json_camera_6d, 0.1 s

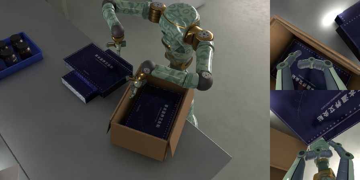R -90 -188 1577, -1 66 75, -17 -74 65, 2, tips 0 19 69, 0 32 97. L -25 9 1380, -49 64 59, -13 -72 68, 2, tips 0 -19 69, 0 -32 97. Camera 1261, 1 -66 -75
{"right": {"position": [-0.090, -0.188, 1.577], "rotation": [-0.985, 0.121, -0.123, -0.172, -0.743, 0.646], "gripper": 0.002, "thumb": [0.000, 0.019, 0.069], "index": [0.000, 0.032, 0.097]}, "left": {"position": [-0.025, 0.009, 1.380], "rotation": [-0.861, -0.259, -0.439, -0.127, -0.725, 0.677], "gripper": 0.002, "thumb": [0.000, -0.019, 0.069], "index": [0.000, -0.032, 0.097]}}

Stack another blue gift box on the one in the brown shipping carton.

{"right": {"position": [-0.135, -0.202, 1.601], "rotation": [-0.959, 0.205, -0.195, -0.283, -0.725, 0.628], "gripper": 0.002, "thumb": [0.000, 0.019, 0.069], "index": [0.000, 0.032, 0.096]}, "left": {"position": [-0.039, -0.016, 1.403], "rotation": [-0.833, -0.184, -0.523, -0.256, -0.709, 0.657], "gripper": 0.002, "thumb": [0.000, -0.019, 0.068], "index": [0.000, -0.031, 0.097]}}
